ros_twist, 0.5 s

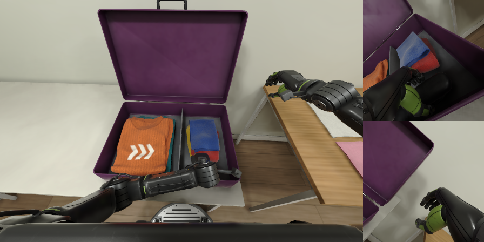R 553 -373 306, 47 3 -88, 88 8 47, 34, tips 15 22 125, 21 71 125, 4 71 125, -12 72 122, -27 73 109. L 305 -97 42, -12 0 -99, -99 3 13, 69, tips 15 -5 124, 21 -88 126, 4 -89 125, -13 -89 121, -28 -90 109. Base. Head 0 52. Camera 97 -3 674, 62 0 -79, 0 -100 0

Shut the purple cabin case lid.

right_twist: {linear: {x: 0.000, y: 0.000, z: 0.000}, angular: {x: 0.00, y: 0.00, z: 0.00}}
right_gripper: {position: 0.034}
right_thumb: {thumb_x: 0.000, thumb_y: 0.000, thumb_z: 0.000}
right_index: {index_x: 0.000, index_y: 0.000, index_z: 0.000}
right_middle: {middle_x: 0.000, middle_y: 0.000, middle_z: 0.000}
right_ring: {ring_x: 0.000, ring_y: 0.000, ring_z: 0.000}
right_little: {little_x: 0.000, little_y: 0.000, little_z: 0.000}
left_twist: {linear: {x: 0.000, y: -0.001, z: 0.064}, angular: {x: 0.00, y: -0.04, z: 0.00}}
left_gripper: {position: 0.068}
left_thumb: {thumb_x: 0.000, thumb_y: 0.000, thumb_z: 0.000}
left_index: {index_x: 0.000, index_y: 0.000, index_z: 0.000}
left_middle: {middle_x: 0.002, middle_y: 0.002, middle_z: 0.000}
left_ring: {ring_x: 0.000, ring_y: 0.000, ring_z: 0.000}
left_little: {little_x: 0.000, little_y: 0.000, little_z: 0.000}
cmd_vel: {linear: {x: 0.000, y: 0.000}, angular: {z: 0.000}}
head: {pan: 0.00, tilt: 0.00}
